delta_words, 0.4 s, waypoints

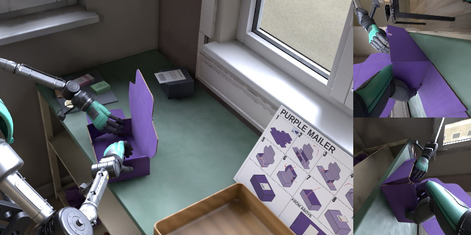R -113 1073 1099, 53 73 43, -47 -17 87, 36, tips 15 23 124, 21 76 126, 4 71 125, -12 68 121, -28 70 109. L -166 1113 1312, 71 65 27, -36 0 93, 0, tips 12 -35 124, 21 -49 125, 4 -50 125, -13 -52 122, -28 -53 109. Base. Camera 1141, 3 62 78, 100 -5 0

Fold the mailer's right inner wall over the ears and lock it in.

R right 1 up 4 away 1 tipaway 1 tipleft 1 close 20t500504499i500494499m501499500r500499500l500499500 L right 2 down 13 tipnear 1 tipleft 2t504493498i500503499m500502499r500502499l500500500 B500500500
